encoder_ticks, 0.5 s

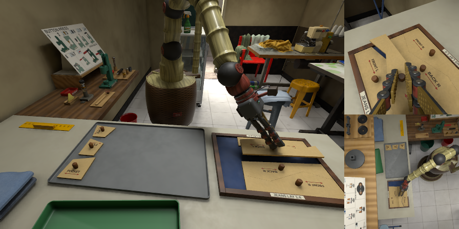R joints -7 10 50 75 75 26 78, 749 202 82, 51 48 -71, 69 -73 1, 14. Torso joints 115. Camera 1080 -238 470, -81 19 -55, 23 97 -1
1971,2158,2618,2897,2903,2338,2937,14,115

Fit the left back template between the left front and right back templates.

1971,2167,2648,2875,2939,2334,2899,0,115
